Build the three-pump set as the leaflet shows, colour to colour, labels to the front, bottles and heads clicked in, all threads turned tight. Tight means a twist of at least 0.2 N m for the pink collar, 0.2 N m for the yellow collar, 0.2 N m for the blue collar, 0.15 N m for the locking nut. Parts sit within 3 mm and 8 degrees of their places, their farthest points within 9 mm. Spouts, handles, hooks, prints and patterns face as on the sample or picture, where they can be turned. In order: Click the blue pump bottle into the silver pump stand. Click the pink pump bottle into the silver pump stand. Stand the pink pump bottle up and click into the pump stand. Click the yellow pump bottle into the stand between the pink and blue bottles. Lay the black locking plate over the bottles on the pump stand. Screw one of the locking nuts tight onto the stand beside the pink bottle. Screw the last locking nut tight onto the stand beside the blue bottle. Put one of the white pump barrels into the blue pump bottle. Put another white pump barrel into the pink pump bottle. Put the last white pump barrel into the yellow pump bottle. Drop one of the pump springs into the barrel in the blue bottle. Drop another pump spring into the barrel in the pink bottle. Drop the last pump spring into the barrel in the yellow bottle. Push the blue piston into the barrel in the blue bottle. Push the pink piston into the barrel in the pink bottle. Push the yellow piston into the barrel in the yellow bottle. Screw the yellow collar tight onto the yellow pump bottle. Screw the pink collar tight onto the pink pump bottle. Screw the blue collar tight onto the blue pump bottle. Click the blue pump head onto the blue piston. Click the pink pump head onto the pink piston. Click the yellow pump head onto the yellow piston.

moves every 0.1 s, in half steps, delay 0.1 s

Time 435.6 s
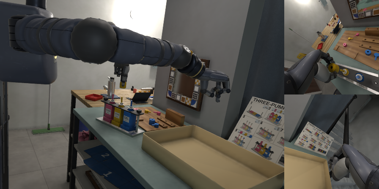C513 R572538444541590512587457523000t521544580i518547624m506544575r490540566l478539560e477501373 L483552542500600500507500400026t515474624i523433625m506433625r490457557l478458551e452488586

L506518499500502500500e504488491
L502514499e503488492
L499510498e503490492
Le500486496
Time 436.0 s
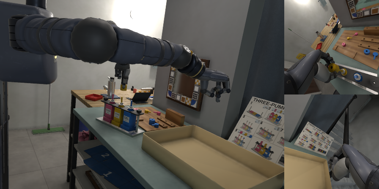C513 R573538445541590512587457523000t521544580i518547624m506544575r490540566l478539560e477501373 L484555542500600500506500400026t515474624i523433625m506433625r490457557l478458551e453486585

hold
hold
hold
L496516505e499492498
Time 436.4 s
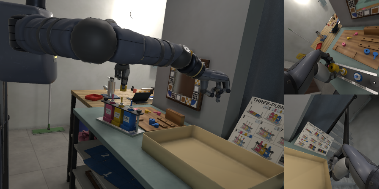C513 R572538445541590512587457523000t521544580i518547624m506544575r490540566l478539560e477501373 L484556542500600500506500400026t515474624i523433625m506433625r490457557l478458551e453485584

L495534507e501486493
L497550506e507486483
L499556503e512498480
L500548500
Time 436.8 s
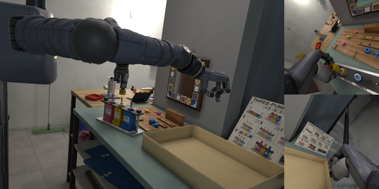C513 R572538445541590512587457523000t521544580i518547624m506544575r490540566l478539560e477501373 L484562543500600500506500400026t515474624i523433625m506433625r490457557l478458551e454482582

L500536500
L499524503
L498516501
L500510500
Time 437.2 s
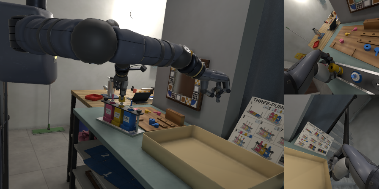C513 R573538445541590512587457523000t521544580i518547624m506544575r490540566l478539560e477501373 L484571543500600500506500400026t515474624i523433625m506433625r490457557l478458551e455486580

hold
hold
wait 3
L498498501
hold
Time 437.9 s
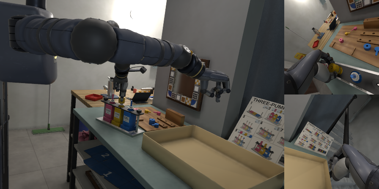C513 R572538445541590512587457523000t521544580i518547624m506544575r490540566l478539560e477501373 L484572543500600500506500400026t515474624i523433625m506433625r490457557l478458551e456487580

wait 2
L501508497
L503516496
L501518497
L499516498
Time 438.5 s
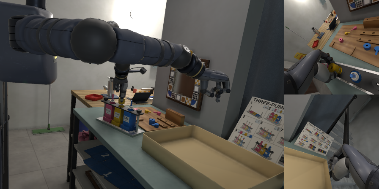C513 R572538445541590512587457523000t521544580i518547624m506544575r490540566l478539560e477501373 L484574543500600500506500400026t515474624i523433625m506433625r490457557l478458551e456488580

L499514498
L500512500
L500508500
hold
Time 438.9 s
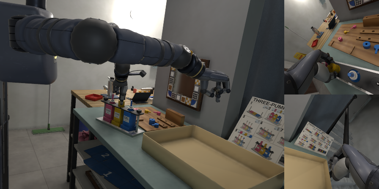C513 R572538445541590512587457523000t521544580i518547624m506544575r490540566l478539560e477501373 L484577542500600500506500400026t515474624i523433625m506433625r490457557l478458551e457490579

Lt499490497i500504499m500506498r500499499
Lt499489497m500507498
L498502501500506500500
L498502501500540500500
L498502501500578500500
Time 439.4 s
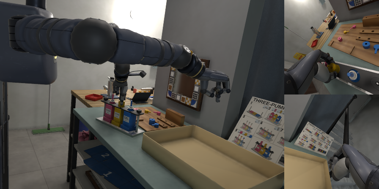C513 R572538444541590512587457523000t521544580i518547624m506544575r490540566l478539560e477501373 L484577542500600500505500400026t515474624i524433625m506433625r490457556l478458551e457490579

L498502501500596500500e470490543
L498502501498598501500e456512566
L499502503500598500500
L498502501500600500500e433506575
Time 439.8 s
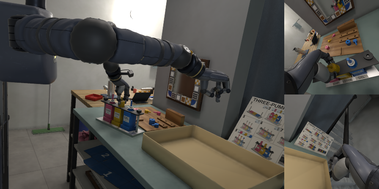C513 R572538444541590512587457523000t521544580i518547624m506544575r490540566l478539560e477501373 L484577542500600500444500417026t515474624i524433625m506433625r490457556l478458551e451489588

L497500499500600500500e418522581
L498500501498598501500e401540588
L498502501497598499500
L498500501499600498500
